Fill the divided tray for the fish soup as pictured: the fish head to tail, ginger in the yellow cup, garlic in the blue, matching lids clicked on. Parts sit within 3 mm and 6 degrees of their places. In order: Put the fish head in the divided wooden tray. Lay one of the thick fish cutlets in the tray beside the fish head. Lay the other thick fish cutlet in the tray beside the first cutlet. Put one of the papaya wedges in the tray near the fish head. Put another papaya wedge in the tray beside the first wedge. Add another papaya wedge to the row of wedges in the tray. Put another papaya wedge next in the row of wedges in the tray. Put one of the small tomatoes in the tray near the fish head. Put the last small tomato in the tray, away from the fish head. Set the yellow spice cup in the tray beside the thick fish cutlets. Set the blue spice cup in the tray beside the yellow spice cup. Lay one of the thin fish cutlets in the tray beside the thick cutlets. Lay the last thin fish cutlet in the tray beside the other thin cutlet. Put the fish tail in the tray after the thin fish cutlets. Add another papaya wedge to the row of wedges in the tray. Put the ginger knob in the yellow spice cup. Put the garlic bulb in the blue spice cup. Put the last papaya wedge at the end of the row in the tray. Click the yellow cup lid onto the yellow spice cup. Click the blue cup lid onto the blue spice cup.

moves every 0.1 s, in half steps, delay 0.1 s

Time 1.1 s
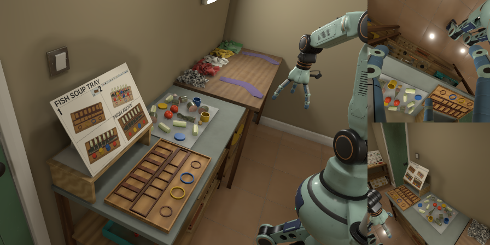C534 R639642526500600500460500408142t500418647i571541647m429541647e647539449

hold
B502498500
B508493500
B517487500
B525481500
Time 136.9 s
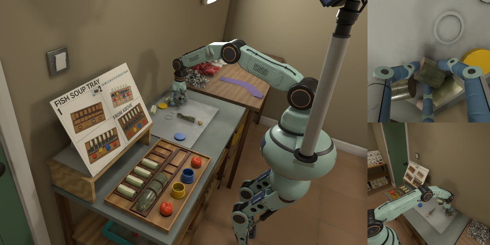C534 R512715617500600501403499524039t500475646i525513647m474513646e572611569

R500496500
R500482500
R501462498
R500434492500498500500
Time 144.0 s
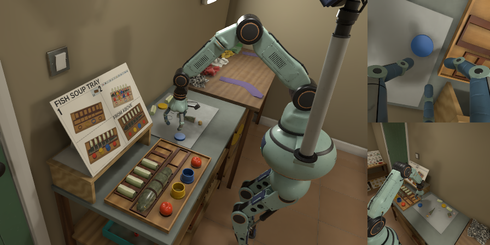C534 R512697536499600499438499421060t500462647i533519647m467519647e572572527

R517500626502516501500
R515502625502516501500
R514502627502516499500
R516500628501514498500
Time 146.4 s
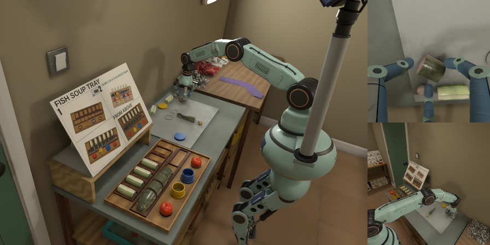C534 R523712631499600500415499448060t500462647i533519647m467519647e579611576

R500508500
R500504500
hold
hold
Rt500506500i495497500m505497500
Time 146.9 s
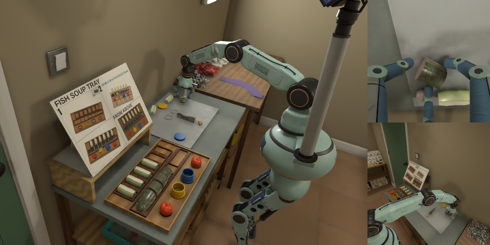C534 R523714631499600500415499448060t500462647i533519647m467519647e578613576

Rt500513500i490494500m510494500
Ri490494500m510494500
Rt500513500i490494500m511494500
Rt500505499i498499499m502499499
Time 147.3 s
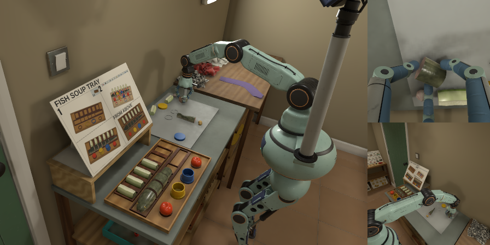C534 R523714631499600500415499448043t500474647i527515647m473515647e578612576

Rt500502498i494497497m506497497
Rt500505496i489495495m511495495
Rt500506497i487493495m513494495
Ri488495496
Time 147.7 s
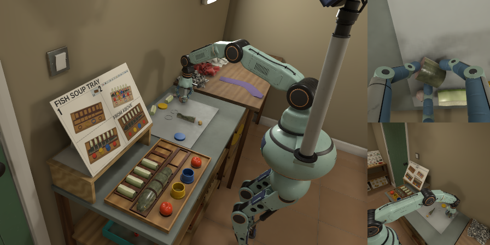C534 R523714631499600500415499448040t500475646i526514646m474514647e578612576

hold
hold
R500482500
R501460498
R498430491500498500500
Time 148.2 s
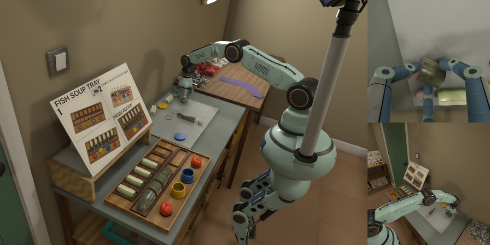C534 R523713631499600500415499448040t500476646i526514646m474514646e579611576

R497412474
R494424436500494500500
R492454400501492498500
R489474382501490498500
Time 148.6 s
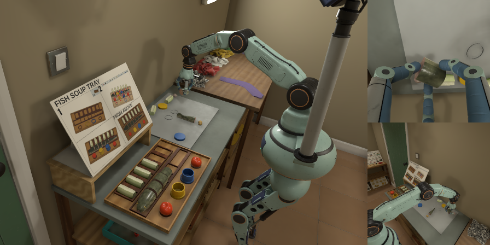C534 R523699627499600501416499446040t500476646i526514646m474514646e580596571

R488488378498488499500
R490496374498488499500
R490498374498486499500
R489498376498486499500
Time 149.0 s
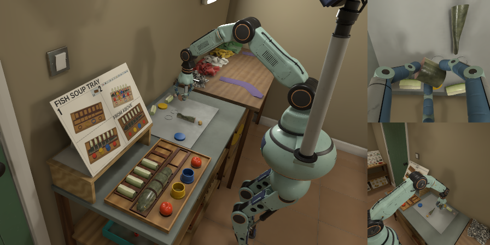C534 R520694598499600501421500439040t500476646i526514646m474514646e579580557

R489500376498486499500
R487500375498484499500
R487500377498484499500
R488500373498484499500
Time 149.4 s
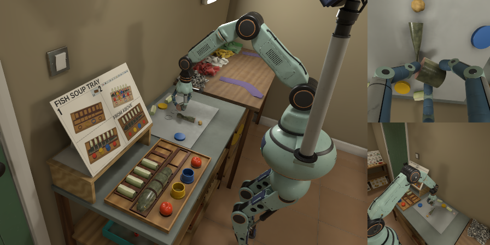C534 R518694573499600501427500431040t500476646i526514646m474514646e577573543

R489500376500484500500
R489498376500484500500
R487498375498484499500
R488500373498484499500
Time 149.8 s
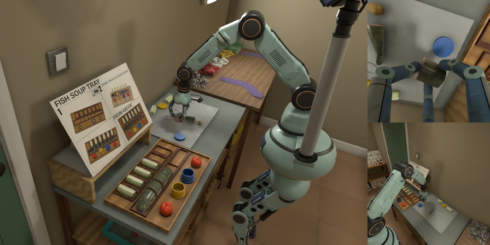C534 R515694543499600501437500422040t500476646i526514646m474514646e575569530

R487500375498486499500
R488500373498486499500
R489500376498486499500
R488502373498486499500
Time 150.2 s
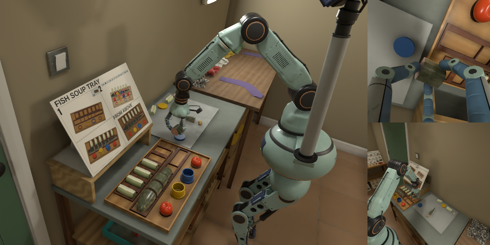C534 R512694515499600501447500415040t500476646i526514646m474514646e573569516

R489506376499488502500
R487516375499490502500
R490528386498492499500
R494552423498494499500
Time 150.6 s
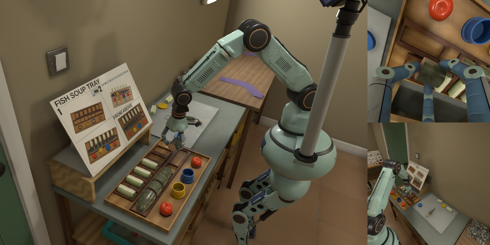C534 R510696487499600501455500411040t500476646i526514646m474514646e571573502

R496570463
R499562489
R498540499
R499520502
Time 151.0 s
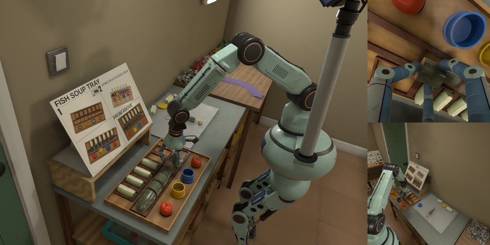C534 R509708476500600500457500410040t500476646i526514646m474514646e566583495

hold
hold
hold
R500502500500498500500
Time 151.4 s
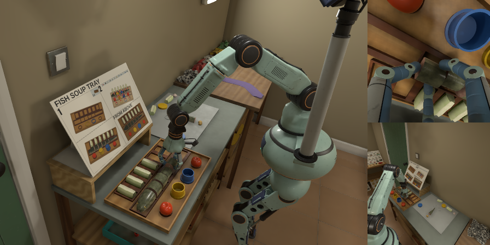C534 R509711476499600500457500410040t500476646i526514646m474514646e565584495

R500506500
R500510500
R500510500
R500510500
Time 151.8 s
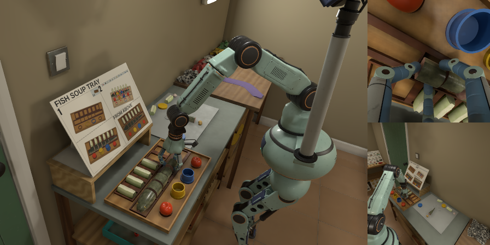C534 R509713476499600500458500409040t500476646i526514646m474514646e564585495

R500512500
R500510500
R500506500
hold
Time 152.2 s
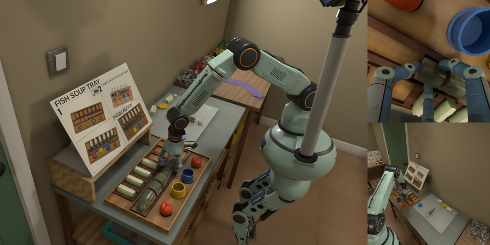C534 R509715476499600500458500409040t500476646i526514646m474514646e564587495

hold
Rt500504498i492497497m509497497
Rt500501499i498499499m503499499
Rt500499500i501501500m499501500
Rt500497500i503502500m497502500
Rt500493500i504503500m496503500
Rt500490500i506504500m494504500
Rt500492501i504503500m496503500
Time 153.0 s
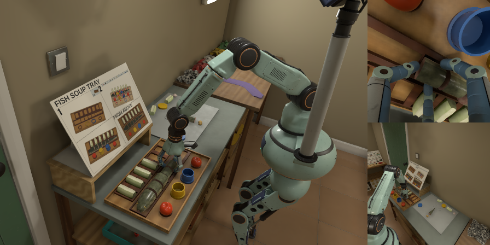C534 R509715476499600500458500409046t500472646i529516646m471515646e564587495

Ri501501500m499501500
hold
Rm501500500
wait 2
R500484500
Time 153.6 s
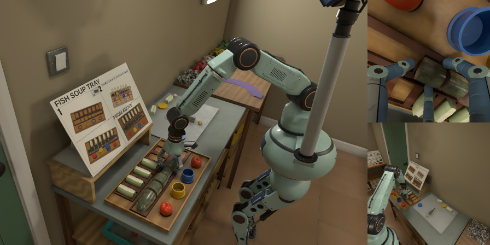C534 R509715476499600500458500409057t500464647i532518646m468518647e564587495

R501464502
R503438511
R505424526
R515438563
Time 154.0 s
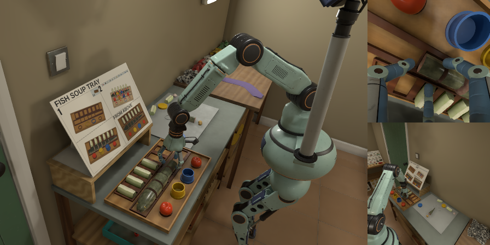C534 R509707477499600500458500409057t500464647i532518646m468518647e566581496

R523460597
R526480614
R525492618
R527498619
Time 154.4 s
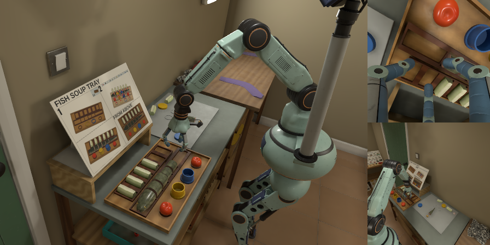C534 R513697495499600500458499409056t500464647i532518646m468518647e572571507

R527498619
R528500617
R527500619
R527500619
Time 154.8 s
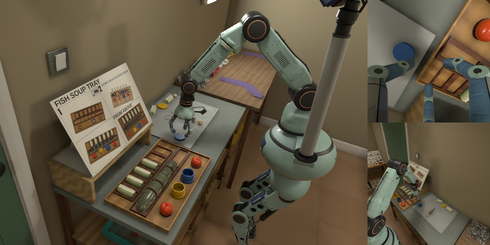C534 R519697521499600499458499409056t500464647i532518646m468518647e575567520

R528500617
R528500617
R528502617
R526508614
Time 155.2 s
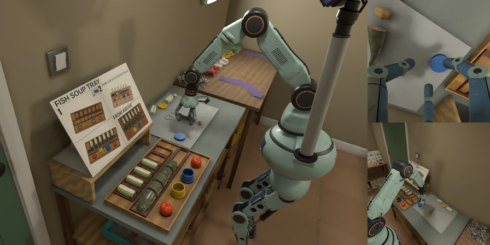C534 R525697548499600499458499409056t500464647i532518646m468518647e579567533

R526516610500500500500
R520528594
R515538569
R508538536
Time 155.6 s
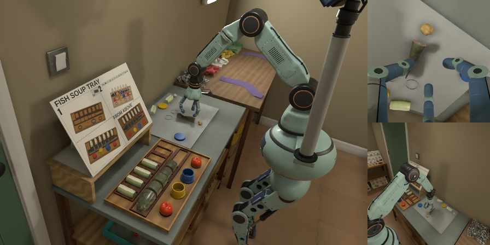C534 R531700571499600499458498409056t500464647i532518646m468518647e580571546

R503530509
R500516500
hold
hold
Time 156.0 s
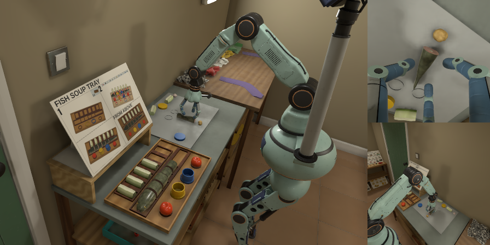C534 R532707576499600499458499409056t500464647i532518646m468518647e578575550

R498512499t500501500m501500500
R496522499t500504499i495498499m505497499
R496530499t500501500i500501500m501500500
R498530499t500504499i495498499m505497499
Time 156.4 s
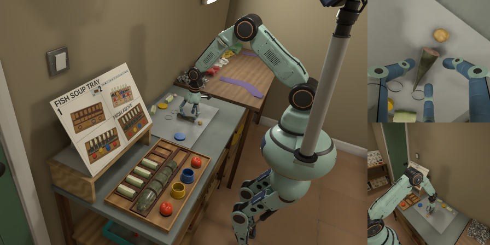C534 R532709576499600499458499409056t500465647i532518646m469518647e577577550

R500526500t500499501i500500501m499501501
R500516500t500499500
R502508501
Rt500499500i501500500
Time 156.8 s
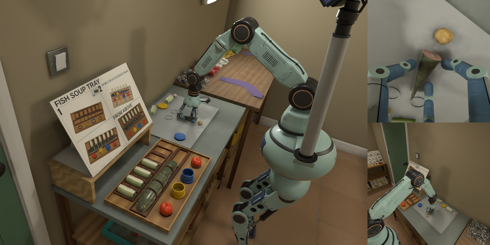C534 R531715576499600499458499409051t500467647i529517646m471517647e575581551

R500500500
hold
Rt500506500i495497500m506496500
Rt500512500i490494500m511494500
Rt500512500i490494500
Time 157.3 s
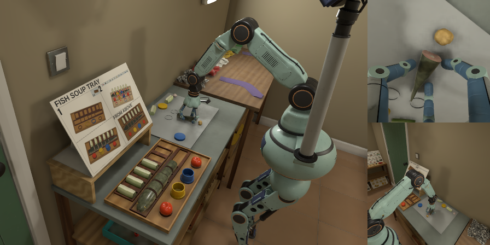C534 R531715576499600499458499409048t500468647i528516647m472516647e575581551

Rt500503499i496498499m505497498
Rt500504497i493496496m507496496
Rt500505497i493495496m506495496
Rt500508498
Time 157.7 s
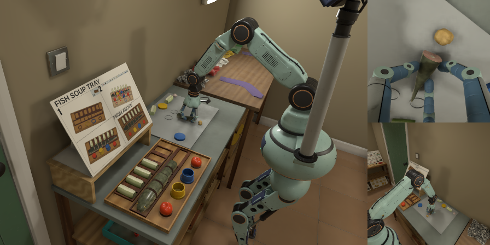C534 R531715576499600499458499409033t500474646i521513645m481512645e575581551

Rt500508498i496495499
Ri497495499m503496499
hold
Rm502495499
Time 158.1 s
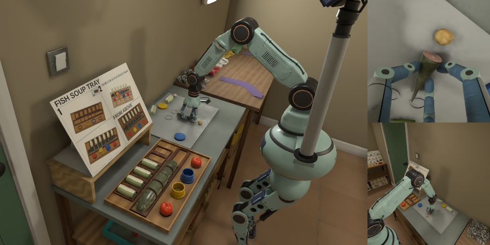C534 R531715576499600499458499409031t500475646i519512645m482512645e575581551

R500496500
R500484500
R500466500i498494499
R500440494500506500500
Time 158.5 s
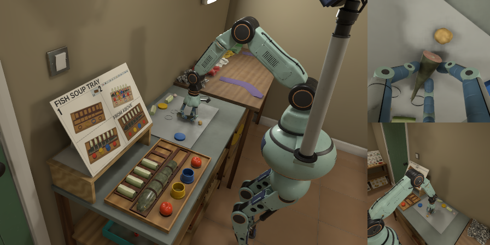C534 R531713576499600500458499409031t500475646i519512645m481511645e575580551

R496420480500512500500
R487430444501528498500
R481456409501544498500
R477476389500554500500
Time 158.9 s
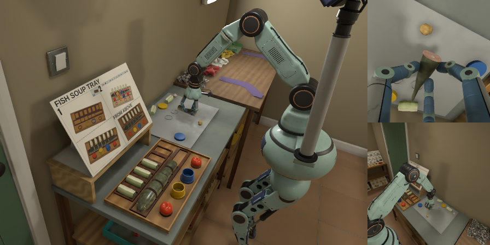C534 R530698567499600500444500417031t500474646i519512646m482511645e580570545

R477488387500560500500i499494498m501495499
R478496391498564499500
R478500398498564499500
R479500402498564499500
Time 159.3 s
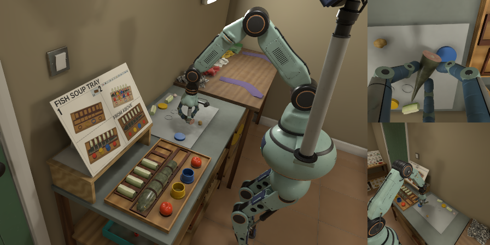C534 R525696543499600501414500450031t500474646i520512645m481511645e579566532

R479500402500566500500
R479500402500566500500
R479500402498564501500
R479502396498566501500
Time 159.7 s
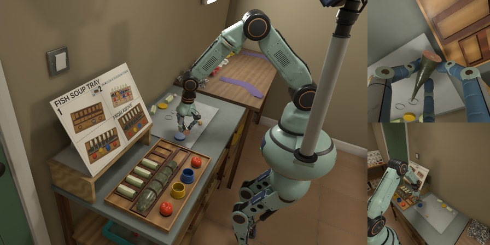C534 R520696521500600502400500496031t500474646i520511645m481511645e576567521

R477506389500564500500
R475516388500558500500
R478528398498550501500
R486548427498536501500
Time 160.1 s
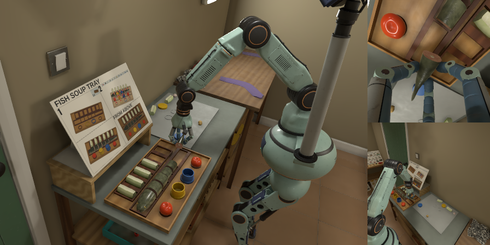C534 R515698498500600502409499541031t500474646i520511645m481511645e573570509

R492562462498520499500
R497554489498508499500
R499536498499502502500
R502518501
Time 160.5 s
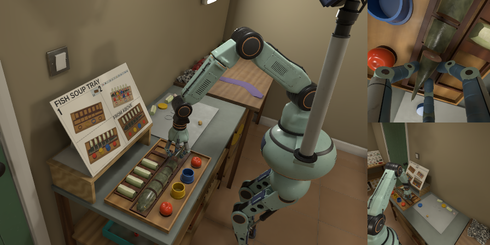C534 R513710490501600501415500553031t500474646i520511645m481511645e567579503

hold
hold
hold
R499502502
R498506501
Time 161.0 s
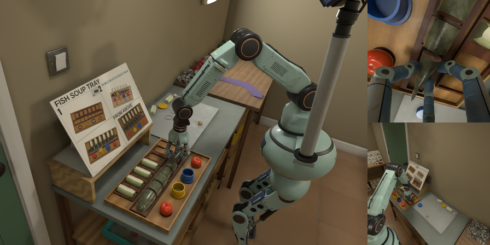C534 R514711490500600501415499553031t500474646i520511645m481511645e566580503

R498510501
R499510502
R500510500
R500510500
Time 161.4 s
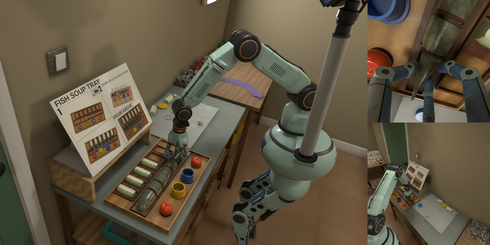C534 R513713490500600501415500553031t500474646i520511645m481511645e565582503

R500508500
hold
hold
R500500500t500506497i499496499m500496499
Rt500502499i500498500m500499500
